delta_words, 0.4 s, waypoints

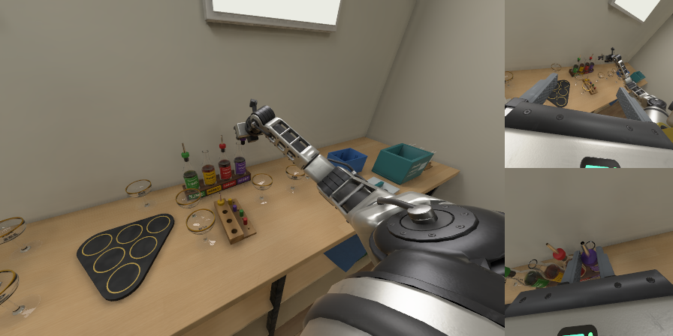R -40 265 672, -35 57 74, 91 0 42, 27. L -379 -41 -21, 24 33 91, 97 -19 -18, 110. Base. Head -42 32. Camera 527, 0 53 85, 100 0 0

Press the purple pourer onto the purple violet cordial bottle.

R left 8 down 2 away 16 tipaway 0 close 27 L right 1 up 1 B500500500 E499500
